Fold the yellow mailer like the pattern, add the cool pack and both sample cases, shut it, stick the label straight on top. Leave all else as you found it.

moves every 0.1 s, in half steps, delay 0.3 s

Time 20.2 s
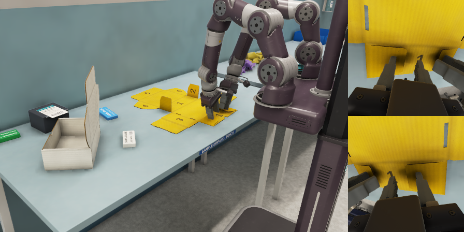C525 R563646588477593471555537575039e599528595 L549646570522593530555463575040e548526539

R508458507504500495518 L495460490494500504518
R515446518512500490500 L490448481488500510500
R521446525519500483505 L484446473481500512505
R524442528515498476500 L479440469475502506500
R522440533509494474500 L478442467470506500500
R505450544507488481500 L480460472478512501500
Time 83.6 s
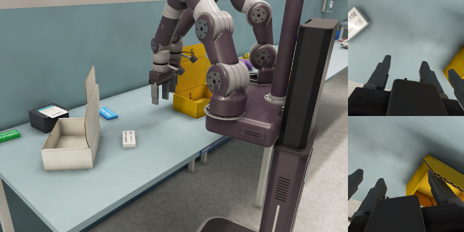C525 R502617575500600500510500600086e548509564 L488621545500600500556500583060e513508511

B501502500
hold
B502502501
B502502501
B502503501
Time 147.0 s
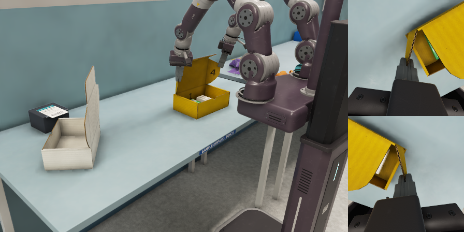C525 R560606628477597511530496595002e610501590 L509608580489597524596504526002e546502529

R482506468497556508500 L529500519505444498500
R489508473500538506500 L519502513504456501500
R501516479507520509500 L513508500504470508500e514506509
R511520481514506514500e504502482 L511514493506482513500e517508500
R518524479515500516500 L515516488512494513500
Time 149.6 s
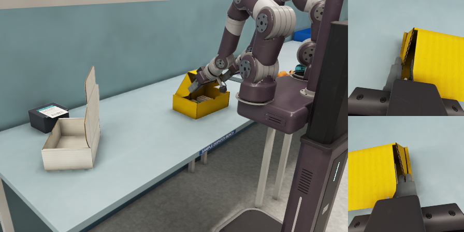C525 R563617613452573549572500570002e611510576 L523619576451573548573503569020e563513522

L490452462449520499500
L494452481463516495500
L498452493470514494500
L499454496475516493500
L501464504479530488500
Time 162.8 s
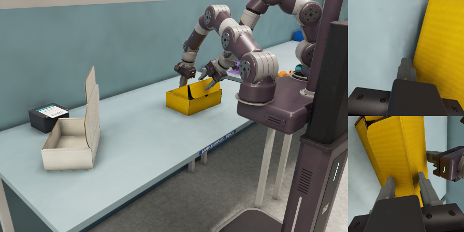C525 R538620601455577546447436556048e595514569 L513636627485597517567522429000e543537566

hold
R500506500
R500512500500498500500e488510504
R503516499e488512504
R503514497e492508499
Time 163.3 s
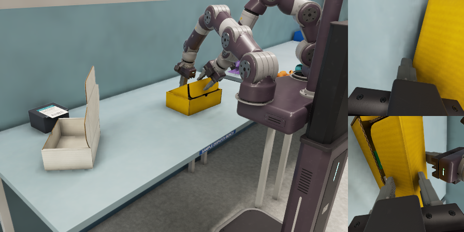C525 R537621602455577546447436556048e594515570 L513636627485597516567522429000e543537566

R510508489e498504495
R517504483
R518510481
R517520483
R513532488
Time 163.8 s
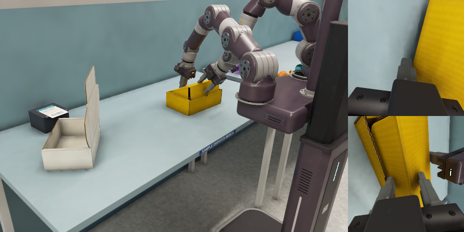C525 R538623600455577546447436555048e592516570 L513636627485598516567522429000e543537567

R510540491
R507542492
R506548496
R500530500
R503520499 L501494498
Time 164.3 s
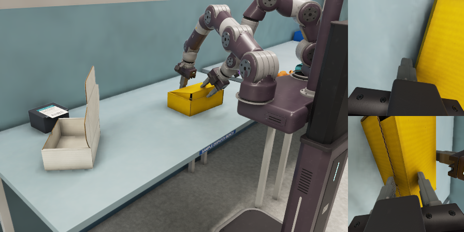C525 R541631597455576546447436555048e589522568 L513636626485598516567522429000e543537567

R503512497 L494470500
R503498497 L485448501
R509472493 L478440490
R514440490 L475442474
R528426493 L474442465
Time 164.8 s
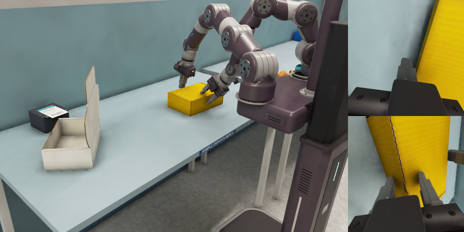C525 R541636597454576546447435555048e587525568 L511631627485598516567522429000e543534565

R542432500 L476444461
R555440507 L475446463
R557450512 L476452466
R537470509 L485470477
R516488504 L495488490
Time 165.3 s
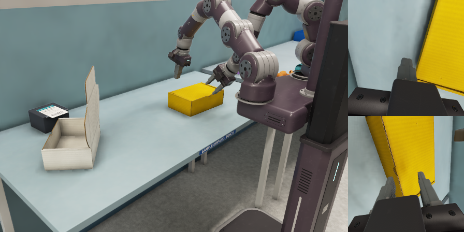C525 R548621596454577545447436555048e597514567 L505618619485598516567522429000e541525559

hold
hold
hold
hold
hold
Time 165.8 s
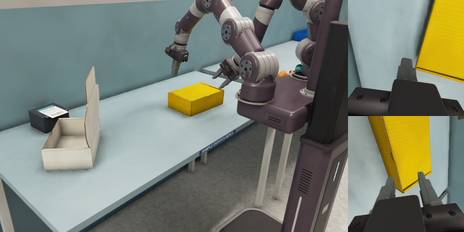C525 R554616598455577545447436555048e606508567 L502613616485598516567522429000e540521555

R503496499
hold
hold
hold
B500503497
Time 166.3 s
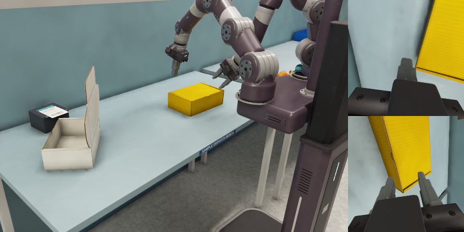C525 R555616598455577545447436555048e606508567 L502613616485598516567522429000e540521555

B500512488
B500525475
B501538461
B502549451
B503557443
R499500497 B503562437
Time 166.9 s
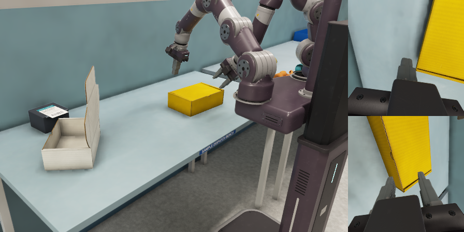C525 R554616597457577547450436558048e602508562 L503613617485598516563522426000e536521553

L502498501 B504564434
B504563436
B503559440
B502552447
B502543456
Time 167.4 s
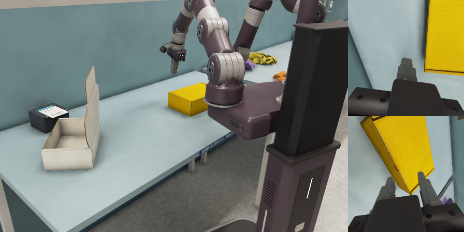C525 R546616589468577556464436567048e586508545 L501613621490598519545522414000e519521552

B501531468
B500519480
hold
hold
hold
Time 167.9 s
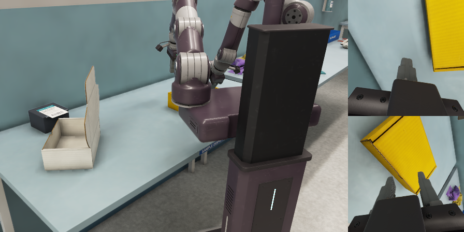C525 R540616586478577560474436572048e575508537 L500613624493598521531522408000e510521553

hold
hold
hold
hold
hold
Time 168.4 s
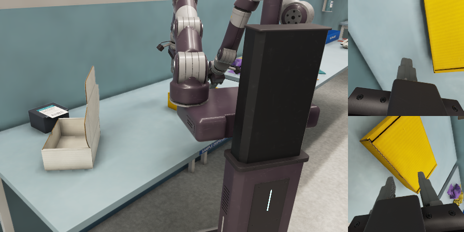C525 R541616586478577560476436573048e574508537 L501613625493598521530522407000e509521553

R505500517493494495490 L496504494508468484510
R509502535487488489480 L488510491516436467500
R510502544485486488500 L481514495520424463500
R510500544485486488490 L477514500521422465507
R510500544483488488500 L471512502520420467500
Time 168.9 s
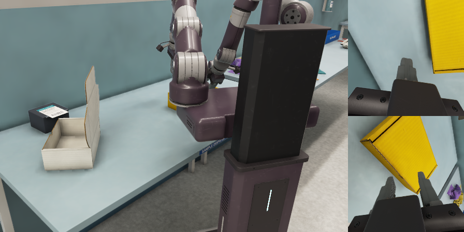C525 R541616588479579557472439574029e575507540 L500614624497597524546522414010e507519552

R510500542485488488491 L467510503520422469506
R509500535487488489500 L465508502516432474500
R509500529491490490500 L468506501513444481500
R508500526492492493500 L470506500512450485500
R504498518495494496500 L480504497509466488500
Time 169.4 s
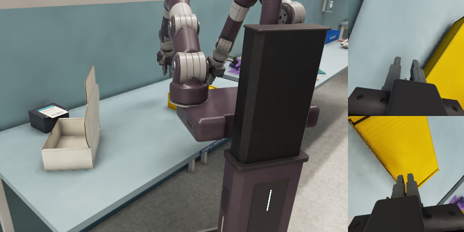C525 R543617599482588544458453577007e576506549 L494617625503591541593513465023e502518550

R499496508 L491500497504486495500
L499498497
hold
Re506506494 Le499502504
hold
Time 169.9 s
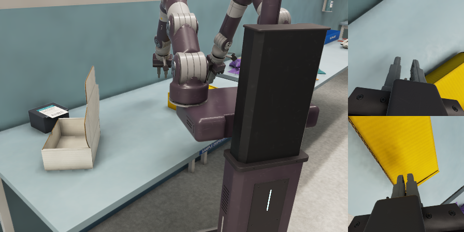C525 R544618605484592536451461578007e575505556 L487619625498587549600502502023e500518549

Re507508492 Le499500502
hold
Re506508494 Le501502503
hold
Re508510490 Le500500500
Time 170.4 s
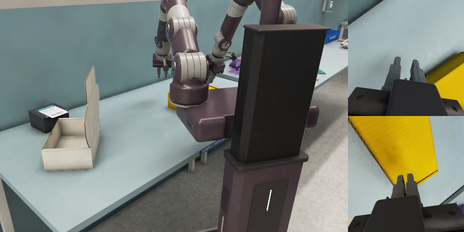C525 R544617605484592536451461578007e576506554 L487619625497587548600502502023e500518550

R502498505498498499493 L492500499503488497507
R508498520492494493500 L469506497510460489500
R511502534487490489500 L447510494516436485506
R510506538487488489500e495506530 L436514490519428483500e491520490
R508502537486486491500e500510519 L433512485520428486500e494526487
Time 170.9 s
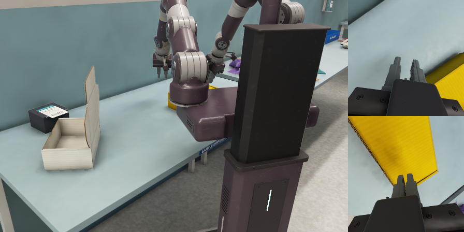C525 R544617605484592536450461577000e577507553 L487619625497587549600501505030e499518550

R511500534484486490500 L424514470523420489500
R510498538484486490500 L415514465522416491500
R510500542485486488500 L410516459524416494500
R512500545485486488500 L406516454525416496500
R508500531491490490500 L405512445527414501500
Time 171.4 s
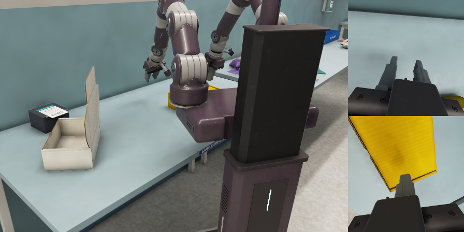C525 R546618615490597522439476576000e576510563 L470622622474580554577483562036e497522548

L409510435528414506500
R503498499500500500500 L412508426530416511500
L416504421531416515500
L420502416529416519500
R500498500 L427498414530418522500
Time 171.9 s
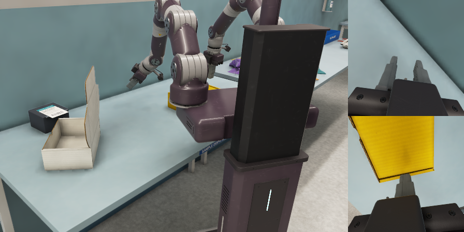C525 R548618624497599511430490571000e576517570 L445627609438569537513462592036e494529550

L436494413533420527500
L441492411533422531500
L449490411532424535500
L455490412533424537500
L462490416534428540500
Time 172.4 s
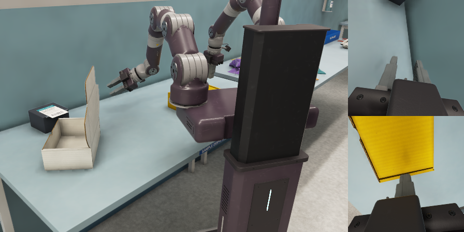C525 R548618623496599511430490571000e576517570 L423627585413549493457433560036e488542554

L466488418535430544500
L470488419534430546500
L472488420534434548500
L480492442523452536500
L494494475509480516500
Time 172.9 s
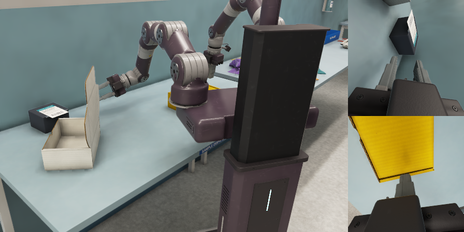C525 R548618623496599511431490571000e576517570 L412625563420528447464407505036e478557555

hold
hold
hold
hold
hold
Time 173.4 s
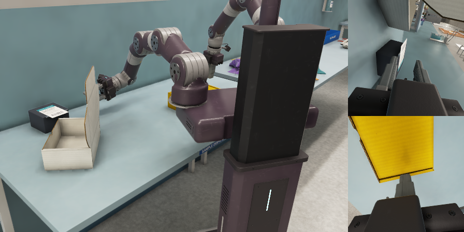C525 R548618623496599511431490571000e576517570 L409624554432521429485402485036e474562554

L502498501
hold
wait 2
L481512481494498506500
L461528460490496511500
L452536451486496514500
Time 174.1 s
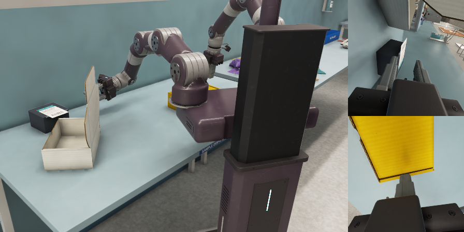C525 R548618623496599511430490571000e576517570 L409624554432521430485402485036e474562554

L451532448486496514500
L452520444488498510500
L454512445491498507500
L472504465
L490500486
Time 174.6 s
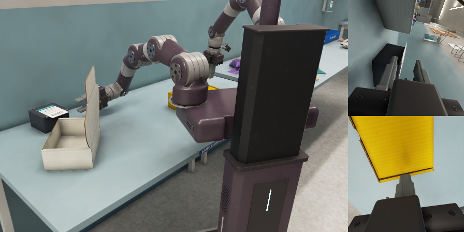C525 R548618623496599511430490571000e576517570 L398631544433507426495400495036e466578549

hold
L503496499
L500496494
L485498477500502500500
L469498463500504500500
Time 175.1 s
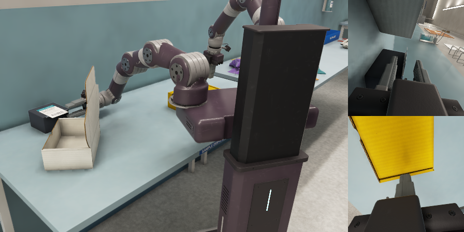C525 R548618623496599511431490571000e576517570 L393632538434503425497400498036e463580546

L470498464
L480498474
L492498487
hold
hold
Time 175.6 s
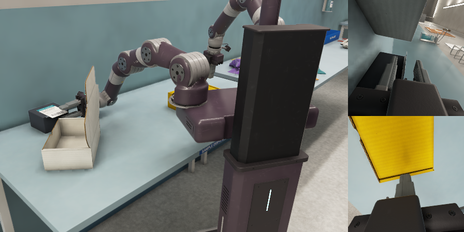C525 R548618623496599511430490571000e576517570 L388632532433504426497400498036e460579543

L503496499502502501464
hold
L503496499500500500500
hold
hold
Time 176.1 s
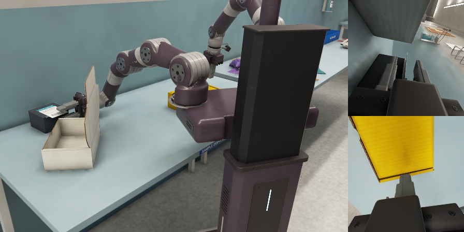C525 R548618623496599511431490571000e576517570 L386632531432504427497400497034e459578542

hold
hold
hold
L504494499
L513480494
L521464488
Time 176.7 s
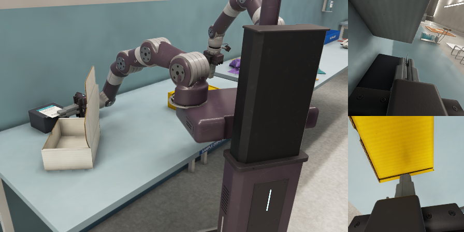C525 R548618623496599511430490571000e576517570 L386632531432504427497400497004e459578542

L525450490
L517446495
L509446503
L509448510
L515452518
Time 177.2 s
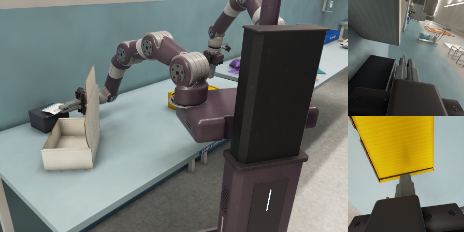C525 R548618623496599511431490571000e576517570 L390625529432504427497400497004e460569542

L521456525
L527464531
L526474533
L517486523
hold
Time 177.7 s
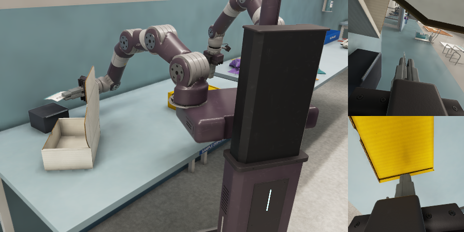C525 R548618623496599511430490571000e576517570 L393613534432504427497400497004e463559544

hold
hold
hold
hold
L503496499
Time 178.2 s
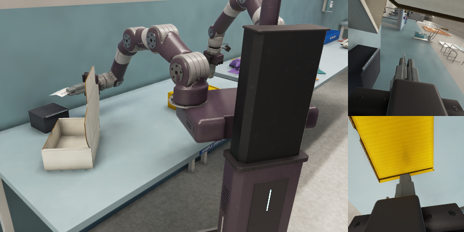C525 R548618623496599511430490571000e576517570 L396611538432504427497400497004e465557546

L505496498
hold
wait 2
L512496509
L524496521
L544492537
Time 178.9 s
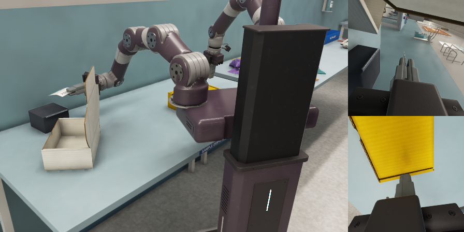C525 R548618623496599511430490571000e576517570 L396611538432504427497400497004e465557546

L562490552500502500500
L569488563499514502500
L568490565497528501500
L569490563497536501500
L572490560497538501500
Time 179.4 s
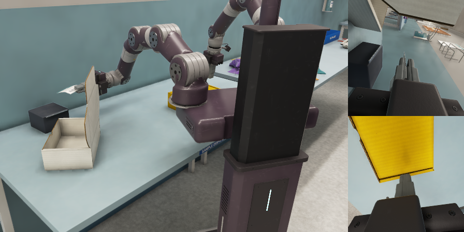C525 R548618623496599511431490571000e576517570 L406610548430504428497400497004e474556552

L577492557497538501500
L578494554497538501500
L580496550497538501500
L583498547498538499500
L585500541498538499500
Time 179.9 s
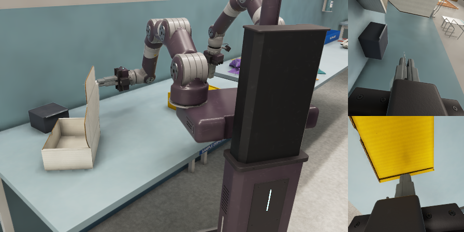C525 R548618623496599511430490571000e576517570 L422608563412501452498400501004e488549555

L588500538497538501500
L590502534497540501500
L591504531497540501500
L592504529497540501500
L592502529497538501500
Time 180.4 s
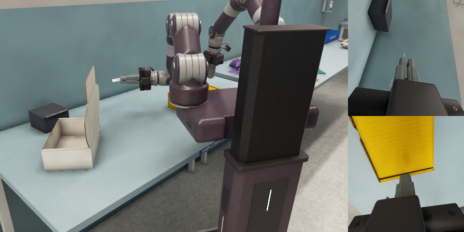C525 R548618623496599511431490571000e576517570 L445608575401500485499400503004e506545556

L592502529497538501500
L595504530497540501500
L596504528497540501500
L594504528498538499500
L596504528498540499500
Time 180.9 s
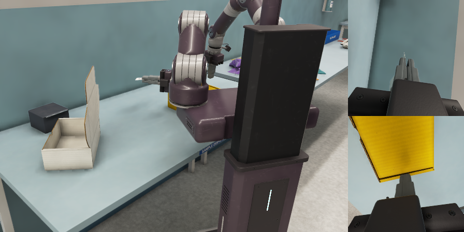C525 R548618623496599511431490571000e576517570 L469609583402499521502400506004e523543553

L597504526497540501500
L597504526497540501500
L599504527497540501500
L599504527497540501500
L595504526497538501500
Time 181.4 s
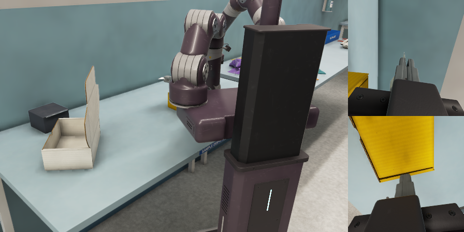C525 R548618623496599511431490571000e576517570 L497610592418500557505400507004e541543546

L572504519498524499500
L547504512
L523502508
L506500502
hold
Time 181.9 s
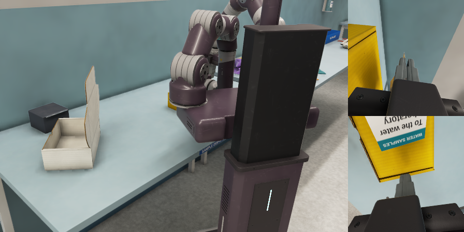C525 R548618623496599511431490571000e576517570 L519612598437501577508401507004e550544542

hold
hold
hold
L499498497
L497500497
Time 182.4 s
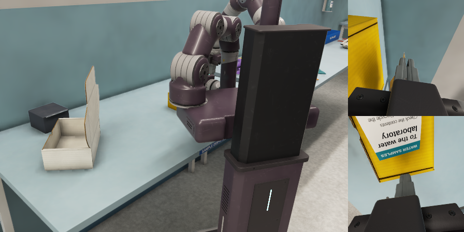C525 R548618623496599511431490571000e576517570 L521612599437501578507401507004e550544542

hold
hold
hold
R490506486496500499500 L508512501499506502500
R480512474492500497500 L517526506499510504500
R475514468491500497500 L518534509498508506500
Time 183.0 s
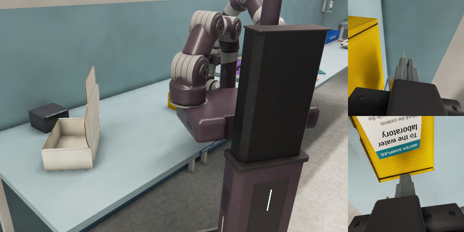C525 R548618623496599511431490571000e576517570 L520612599437501578507401507004e550545542

R475514470491500497500 L516534510496504505500
R477514470491502497500 L509528505494502506500
R477516470491500497500 L503520499493500508500
R480522474 L498514495493500508500
R485526484498500499500 L497510497494500506500
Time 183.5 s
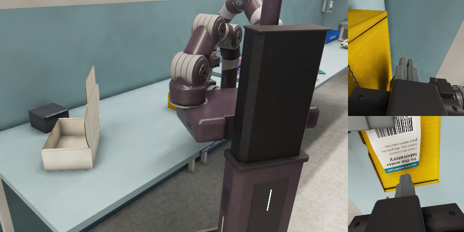C525 R543622617499600504431497572000e572519570 L524620601441500580512401509004e552552543

R491530490
R496532494
R499530496
R499526496
R501518498 L499498496499500502500
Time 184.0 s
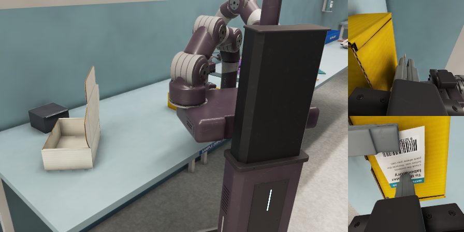C525 R539630613501600500431500572000e567524572 L524623601441501580517402514004e553555544

L499498497500500500514
L499492497
L499488497
L501492498500500500500
hold
